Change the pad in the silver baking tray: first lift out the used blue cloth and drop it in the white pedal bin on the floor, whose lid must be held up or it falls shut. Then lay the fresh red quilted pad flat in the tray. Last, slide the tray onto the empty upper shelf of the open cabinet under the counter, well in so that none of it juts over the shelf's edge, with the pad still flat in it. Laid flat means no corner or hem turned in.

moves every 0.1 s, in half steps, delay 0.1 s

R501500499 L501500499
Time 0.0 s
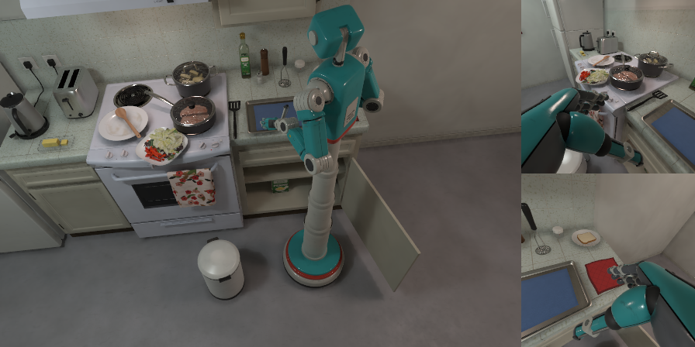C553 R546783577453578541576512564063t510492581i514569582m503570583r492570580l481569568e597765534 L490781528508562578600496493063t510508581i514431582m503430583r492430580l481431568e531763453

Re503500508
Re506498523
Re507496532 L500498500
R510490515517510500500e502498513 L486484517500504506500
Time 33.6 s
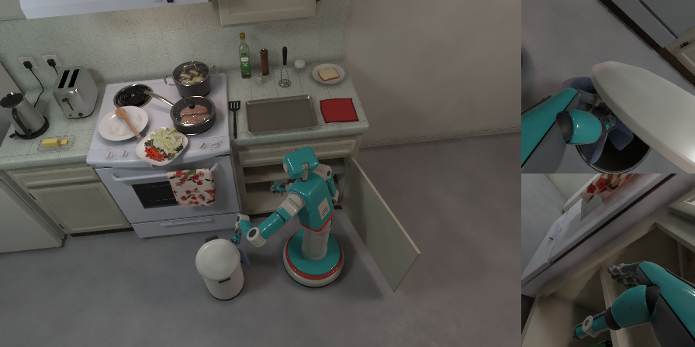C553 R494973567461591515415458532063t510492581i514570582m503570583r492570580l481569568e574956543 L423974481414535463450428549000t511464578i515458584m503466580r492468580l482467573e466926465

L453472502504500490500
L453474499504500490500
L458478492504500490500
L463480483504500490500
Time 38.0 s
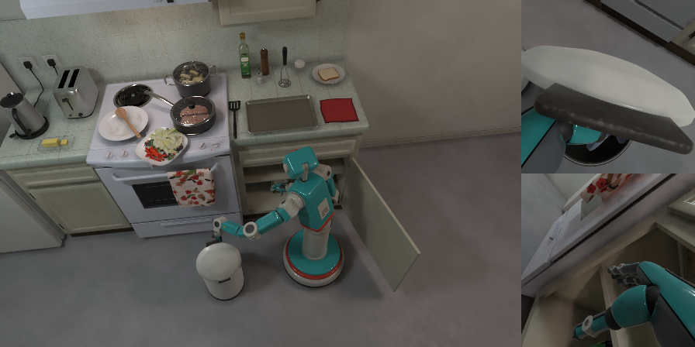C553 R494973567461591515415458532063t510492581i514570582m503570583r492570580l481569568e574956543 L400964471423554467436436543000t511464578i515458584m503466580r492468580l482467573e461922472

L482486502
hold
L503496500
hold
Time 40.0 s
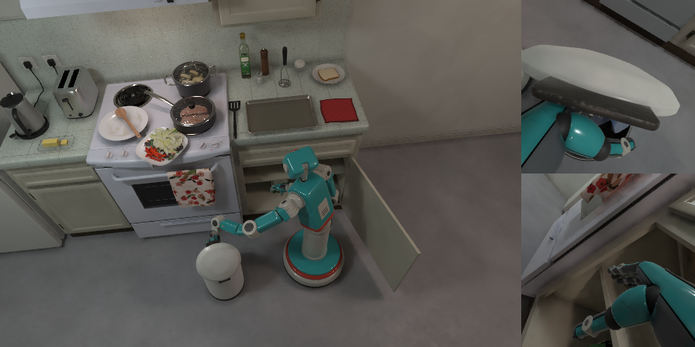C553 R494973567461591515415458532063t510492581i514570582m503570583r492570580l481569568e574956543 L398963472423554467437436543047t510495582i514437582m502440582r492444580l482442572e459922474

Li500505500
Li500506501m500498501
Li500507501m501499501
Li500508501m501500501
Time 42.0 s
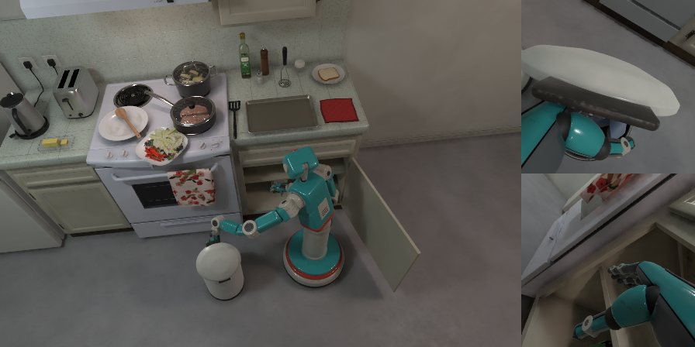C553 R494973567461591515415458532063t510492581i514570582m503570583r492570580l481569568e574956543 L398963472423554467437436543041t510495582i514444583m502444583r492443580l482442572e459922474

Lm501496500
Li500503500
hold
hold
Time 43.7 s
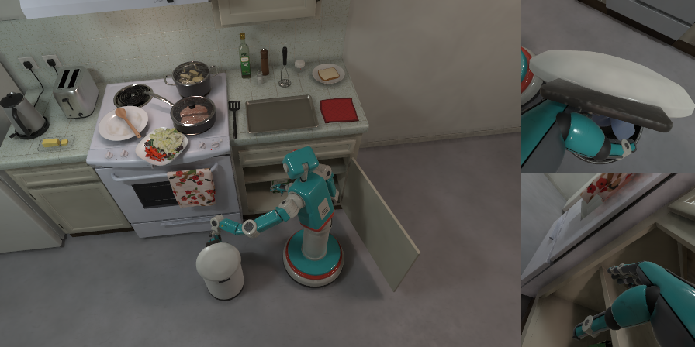C553 R494973567461591515415458532063t510492581i514570582m503570583r492570580l481569568e574956543 L401964473430565470429442540050t510499582i514439583m503438583r492439580l482439571e459921475

L527508510511500472500t500508499i499491498m501485497r500492500l500493497
L524506510510500473500i499494498m501488497r500495500
L516502507506500483500i499495498r500496500
L509500503503500494500m501494499
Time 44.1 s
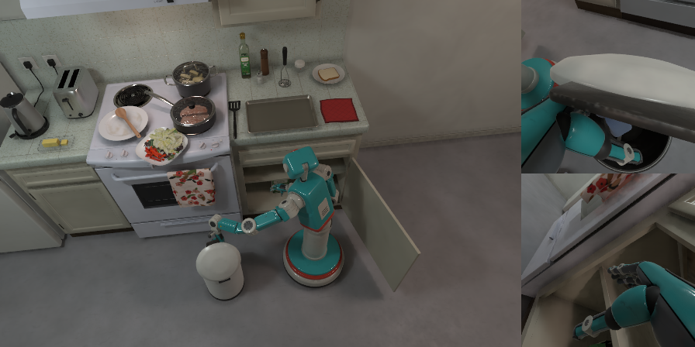C553 R494973567461591515415458532063t510492581i514570582m503570583r492570580l481569568e574956543 L405966475444579475419454536063t510507581i514427580m503426581r492431580l482433568e458921478

Li499502501m501497500
L504496499i499505502m501499501
Li499507502m501501500
Li499508502m501501500
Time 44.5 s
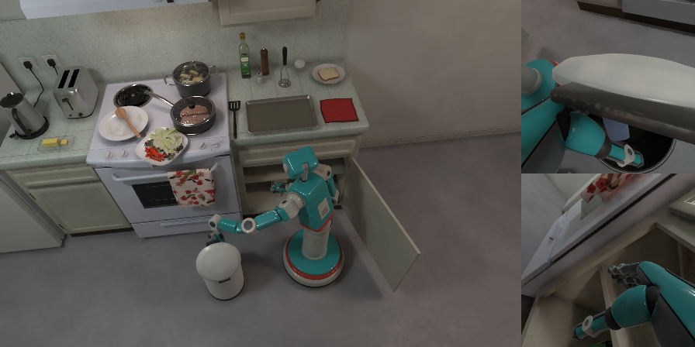C553 R494973567461591515415458532063t510492581i514570582m503570583r492570580l481569568e574956543 L406966475445580476418455536063t510508581i514427581m503425582r492430580l482432568e458921478

Li499508502m501501500
Li499507502m501501500
L504498499i499506502m500502501
Li500503501m500503501
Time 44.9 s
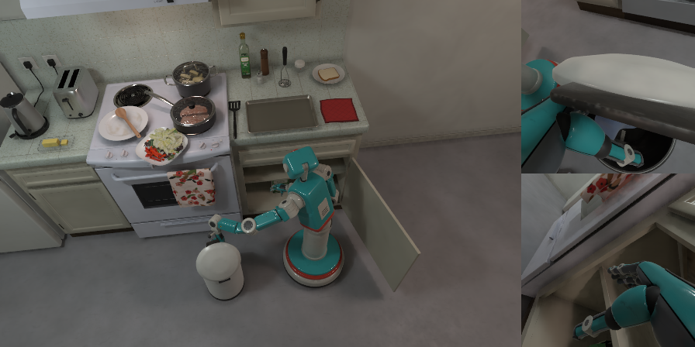C553 R494973567461591515415458532063t510492581i514570582m503570583r492570580l481569568e574956543 L406966475445580476418455536063t510508581i513436583m503427582r492430580l482432568e458921478

Li501496500m499503501
Li501493499
hold
hold
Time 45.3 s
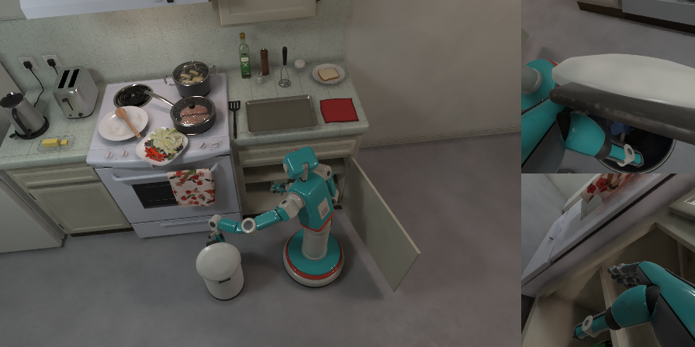C553 R494973567461591515415458532063t510492581i514570582m503570583r492570580l481569568e574956543 L406966475445580476418455536063t510508581i514432583m503430583r492430580l482432568e458921478

hold
hold
L510504518500496514500t500497501i500501500m500502500r500503500l500501501
L517510537502490530500t500492502r500506500l500504502
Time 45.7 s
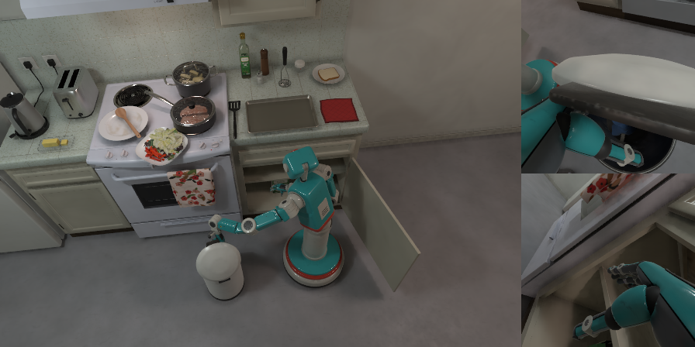C553 R494973567461591515415458532063t510492581i514570582m503570583r492570580l481569568e574956543 L406966476444579475419454536063t510508581i514432583m503430583r492430580l482432568e458921478

L522512544502488535500t500485502i500504501m500503500
L520512545503488534500t500495500i500502499m500504499r500505500
L517514545503488534500t500499499i500501499m500504500r500504500l500502501
L517514545502488535500t500501499i501500499m500505500r500505500
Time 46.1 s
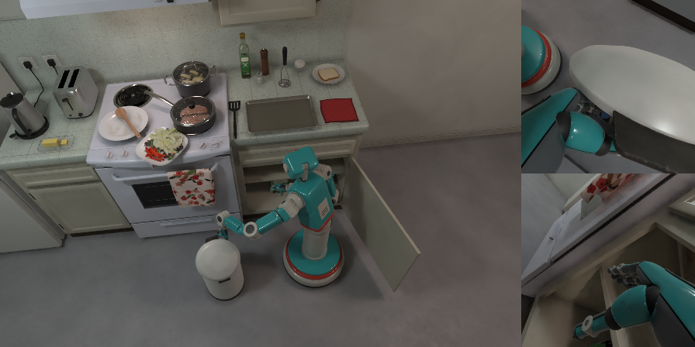C553 R494973567461591515415458532063t510492581i514570582m503570583r492570580l481569568e574956543 L409969485428563471430434528051t510497583i513438584m503434583r492437580l482436570e461924473

L524514546502488535500t500498499i501498498m500506500r500504500l500502501
L536516546506488534500t500497500r500503500l500503501
L553516546512488528500m500504500l500503501
L570516546517488522500i500502499
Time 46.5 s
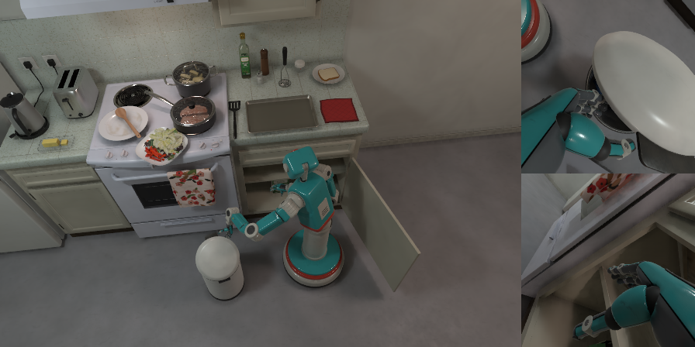C553 R494973567461591515415458532063t510492581i514570582m503570583r492570580l481569568e574956543 L415972495417544465447418521047t510496582i514438583m503440582r492441580l482439571e463929474

L584518546520488520500t500496500
L591518547521488518500t501487499i500507501m500503500
L595518549521488518500t500501500i500503500m500501500l500501501
L588516545521490518500m500499500
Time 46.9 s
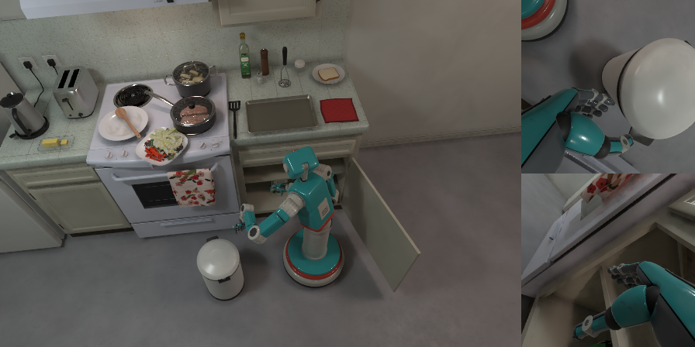C553 R494973567461591515415458532063t510492581i514570582m503570583r492570580l481569568e574956543 L432976506414537464459409504037t510489582i514442583m503443583r492442580l482440571e467934473

L554510528514494511500m500499500
L518502510m500499500
Ll500499500
hold
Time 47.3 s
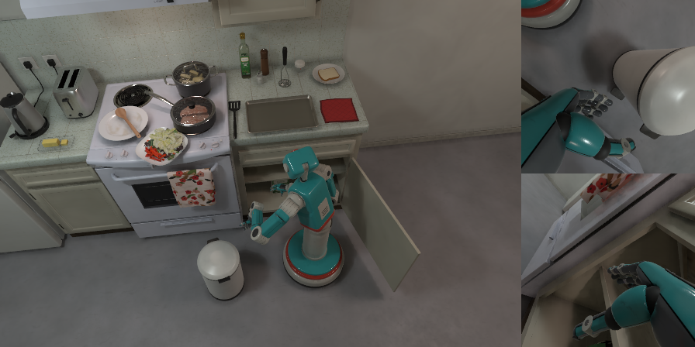C553 R494973567461591515415458532063t510492581i514570582m503570583r492570580l481569568e574956543 L442978511413534464465406495044t510496582i514442582m503442583r492442580l482441572e470939475

hold
hold
L500500500
L499500499
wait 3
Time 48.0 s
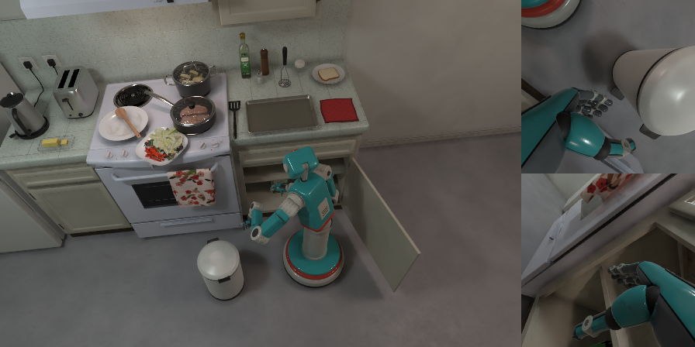C553 R494973567461591515415458532063t510492581i514570582m503570583r492570580l481569568e574956543 L441978511413535464465407495044t510496582i514442582m503442583r492442580l482440572e470939475

R500496500
R500492500 L501492501e496492504
R501486499e497488500 L501484501e497484506
R503478500e499480501 L500476500e501478504
R503472500e499476501 L501472499e503474503
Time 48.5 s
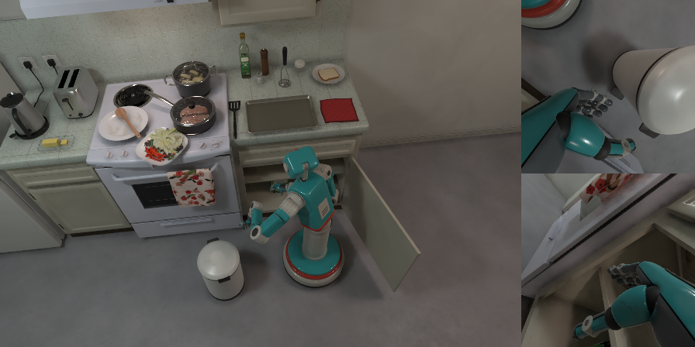C553 R493972567461591515415458532063t510492581i514570582m503570583r492570580l481569568e574955543 L441977511413534464465406495044t510496582i514442582m503442583r492442580l482440572e470937475

R501466501e497470503 L503466500e503468503
R500460500e497464503 L503460500e504462504
R500454500501500501500e497460503 L500454500e504458504
R501448499e496460501 L501448499501500501500e503456503
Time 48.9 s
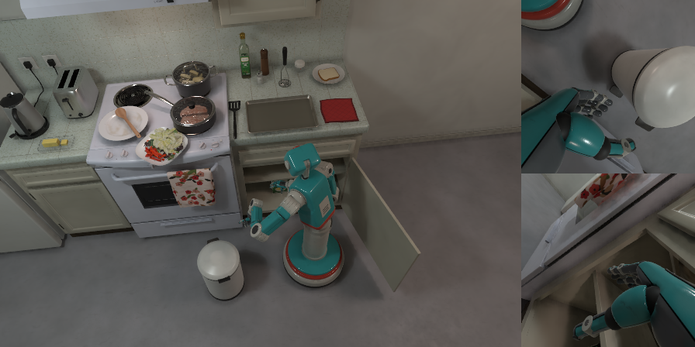C553 R493964567461591515415458532063t510492581i514570582m503570583r492570580l481569568e574948543 L441970511413534464465406495044t510496582i514442582m503442583r492442580l482440572e470930475

R503446500e496462501 L503444500e501454501
R503454500e497462503 L503452500e501458504
R500460500e497462503 L500458500e503460506
R501456499e497460503 L500456500e504460504
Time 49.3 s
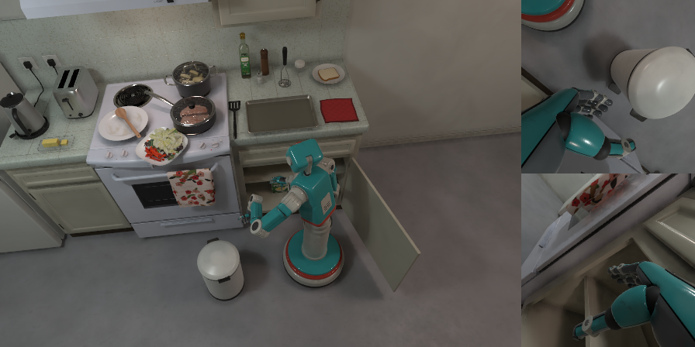C553 R493954567460590516415457532063t510492581i514570582m503570583r492570580l481569568e574939543 L441959511413534464466406494044t510496582i514442582m503442583r492442580l482440572e471920474

R503454500e497460503 L503456500e504458504
R503460500e499460501 L503460500e504460504
R501460501e497460503 L501458499e504460504
R500456500e497460503 L501454499e503458503
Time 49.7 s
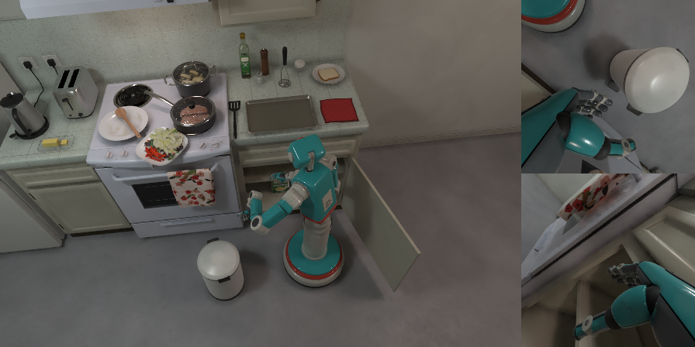C553 R493945567460590516415457531063t510492581i514570582m503570583r492570580l481569568e574931543 L441950511413534464465406494044t510496582i514442582m503442583r492442580l482440572e472911475

R501458499e497460503 L503456500e503458506
R503458500e499460501 L503456500e503458506
R503458500e499460501 L501458499e503458506
R501458499e497460503 L501460499e503460506
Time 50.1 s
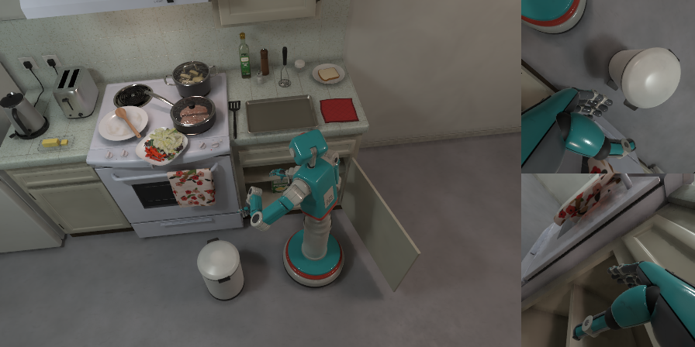C553 R493936567460590516415457532063t510492581i514570582m503570583r492570580l481569568e573922543 L441940511413534464466406494044t510496582i514442582m503442583r492442580l482440572e473902475

R501460499e497460503 L503460500e503460506
R503460500e499460501 L503458500e503460506
R503456500e497460503 L503454500e503458506
R503456500e497460503 L503456500e503458506
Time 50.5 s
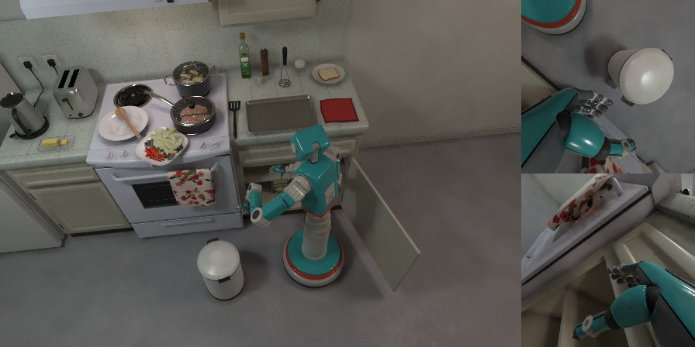C553 R493927567460590516415457532063t510492581i514570582m503570583r492570580l481569568e574913543 L441932511413534464466406494044t510496582i514442582m503442583r492442580l482440572e473893475

R500458500e496460501 L501458499e503460506
R500460500e496460501 L501460499e503460506
R503460500e497460503 L501460499e503460506
R503460500e499460501 L503458500e503460506
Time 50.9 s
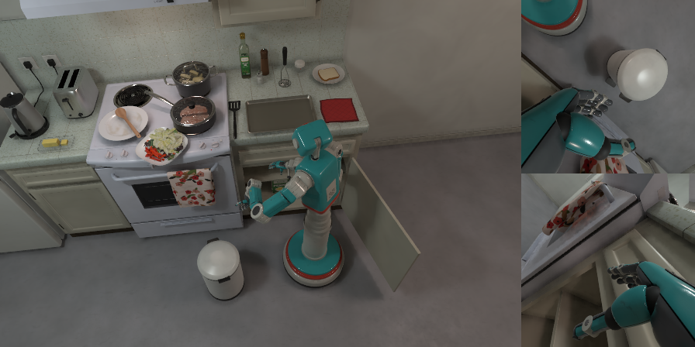C553 R493918567460590516415457532063t510492581i514570582m503570583r492570580l481569568e573904543 L441923511413534464465406494044t510496582i514442582m503442583r492442580l482440572e474884475

R503458500e497460503 L503456500e503460506
R503458500e497460503 L503458500e503460506
R503460500e497460503 L503460500e503460506
R501458499e497460503 L501458499e503458506
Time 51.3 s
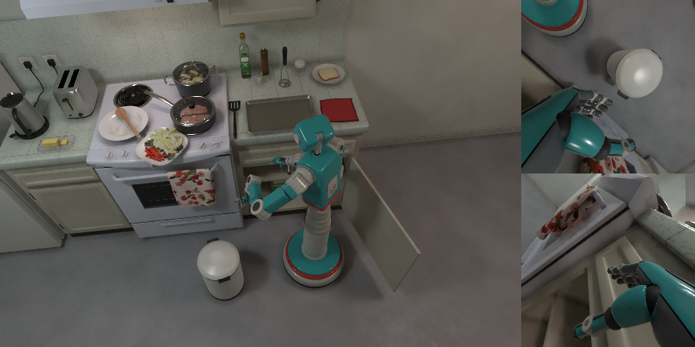C553 R493909567460590516415457532063t510492581i514570582m503570583r492570580l481569568e574896544 L441914511413534464466406494044t510496582i514442582m503442583r492442580l482440572e475875475

R501456499e496458501 L500456500e503458506
R503456500e496458501 L501456501e503458506
R503458500e497458503 L503456500e503458506
R503458500e497458503 L503456500e501458504
